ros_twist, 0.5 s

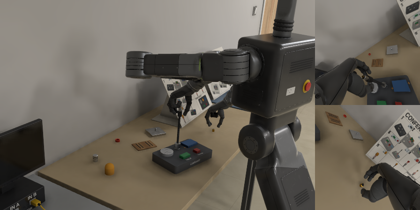R 437 -241 41, -1 0 -100, 90 43 -1, 30, tips 15 25 124, 24 70 125, 6 69 125, -10 41 66, -21 39 59. L 351 102 216, 0 -2 -100, -91 -42 1, 28, tips 15 -25 124, 24 -68 126, 6 -68 125, -10 -40 66, -21 -39 60. Base. Camera -694 1148 799, 70 -62 -35, -65 -76 5

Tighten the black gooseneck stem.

right_twist: {linear: {x: 0.000, y: -0.001, z: 0.000}, angular: {x: 0.00, y: 0.00, z: 0.00}}
right_gripper: {position: 0.030}
right_thumb: {thumb_x: 0.000, thumb_y: 0.000, thumb_z: 0.000}
right_index: {index_x: 0.000, index_y: 0.000, index_z: 0.000}
right_middle: {middle_x: 0.000, middle_y: 0.000, middle_z: 0.000}
right_ring: {ring_x: 0.000, ring_y: 0.000, ring_z: 0.000}
right_little: {little_x: 0.000, little_y: 0.000, little_z: 0.000}
left_twist: {linear: {x: -0.002, y: -0.002, z: 0.002}, angular: {x: 0.01, y: -0.01, z: 1.03}}
left_gripper: {position: 0.012}
left_thumb: {thumb_x: -0.002, thumb_y: -0.014, thumb_z: 0.000}
left_index: {index_x: 0.000, index_y: 0.021, index_z: 0.000}
left_middle: {middle_x: 0.000, middle_y: 0.018, middle_z: 0.000}
left_ring: {ring_x: 0.000, ring_y: 0.000, ring_z: 0.000}
left_little: {little_x: 0.000, little_y: 0.000, little_z: 0.000}
cmd_vel: {linear: {x: 0.000, y: 0.000}, angular: {z: 0.000}}
